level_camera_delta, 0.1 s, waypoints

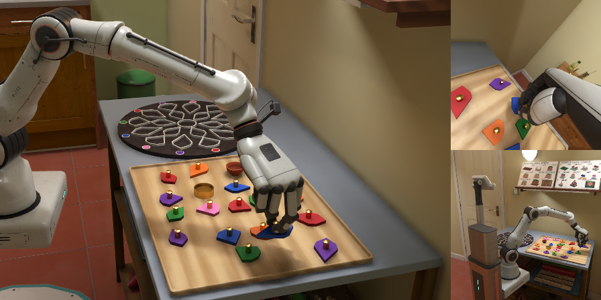R 128 700 1108, 0 100 -1, 62 -1 -78, 5, tips 22 52 176, 33 76 178, 9 80 178, -14 59 82, -31 59 74. Base. Camera 789, 1 43 90, 100 -2 0

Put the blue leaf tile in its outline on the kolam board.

R484499526501485500495t499506498i499498499m500496498r500500500l500500500 B500500500
